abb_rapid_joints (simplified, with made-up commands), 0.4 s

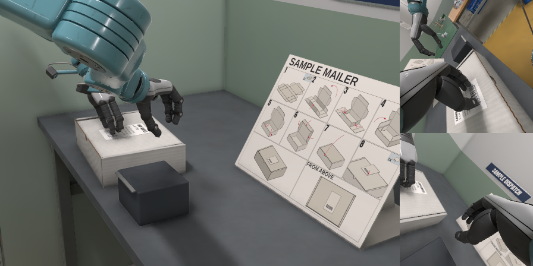R joints 61 63 -97 122 -8 -46 88, 456 -209 165, 33 10 -94, 90 28 34, 32, tips 15 24 125, 21 70 125, 4 70 126. L joints 69 28 -99 86 82 -32 -42, 453 29 93, 21 -1 -98, 6 100 0, 31, tips 15 -24 125, 21 -70 125, 4 -70 125. Torso joints 372. Base. Camera -106 -1061 533, 57 74 -36, 79 -61 0
T_ROB_R: MoveAbsJ [61.0,62.8,-96.8,122.4,-8.5,-45.8,88.1], v10, fine, tool0;
T_ROB_R: g_MoveTo 31.6;
T_ROB_R: Set_thumb [15.4,23.5,124.6];
T_ROB_R: Set_index [21.4,69.9,125.4];
T_ROB_R: Set_middle [3.9,70.3,125.6];
T_ROB_L: MoveAbsJ [69.0,27.5,-98.7,86.5,82.0,-32.2,-42.5], v10, fine, tool0;
T_ROB_L: g_MoveTo 31.2;
T_ROB_L: Set_thumb [15.4,-23.7,124.6];
T_ROB_L: Set_index [21.2,-70.1,125.4];
T_ROB_L: Set_middle [4.3,-69.8,125.5];
Set_torso [371.9];
Set_base [0.0,0.0,0.0];

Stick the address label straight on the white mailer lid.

T_ROB_R: MoveAbsJ [61.0,62.7,-96.8,122.2,-8.4,-45.9,88.1], v10, fine, tool0;
T_ROB_R: g_MoveTo 31.4;
T_ROB_R: Set_thumb [15.2,23.3,124.3];
T_ROB_R: Set_index [21.2,70.6,125.6];
T_ROB_L: MoveAbsJ [67.4,27.2,-98.9,85.4,81.5,-31.1,-43.3], v40, fine, tool0;
T_ROB_L: g_MoveTo 31.3;
T_ROB_L: Set_thumb [15.4,-23.9,124.5];
T_ROB_L: Set_index [21.3,-70.3,125.2];
T_ROB_L: Set_middle [4.3,-70.0,125.6];
Set_base [0.1,0.0,0.0];
